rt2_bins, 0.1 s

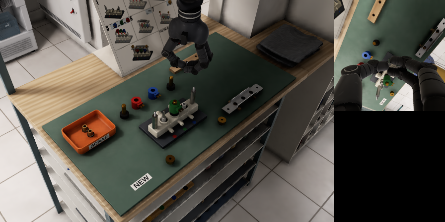R 764 -114 147, -1 -5 -100, -92 -40 3, 0, tips 0 -12 158, 15 11 160, -15 6 159. Base. Camera 297 534 785, 44 -53 -72, -75 -66 4

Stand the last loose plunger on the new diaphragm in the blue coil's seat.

0 118 141 127 128 128 128 255 128 128 128 128 128 128 128 128 128 128 128 128
